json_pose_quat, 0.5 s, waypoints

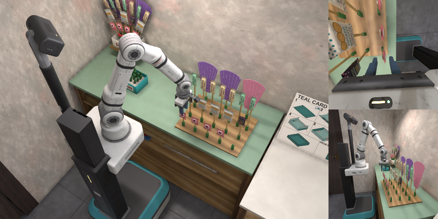R 359 -250 179, 1 0 -100, -100 0 -1, 34. Base. Camera -595 -819 1566, 50 37 -78, 54 -84 -5
{"arm": {"position": [0.359, -0.250, 0.179], "rotation": [0.002, -0.707, 0.708, -0.002], "gripper": 0.034}, "base": [0.000, 0.000, 0.000]}

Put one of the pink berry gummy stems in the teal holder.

{"arm": {"position": [0.359, -0.249, 0.124], "rotation": [0.001, -0.706, 0.708, -0.003]}, "base": [0.000, 0.000, 0.001]}
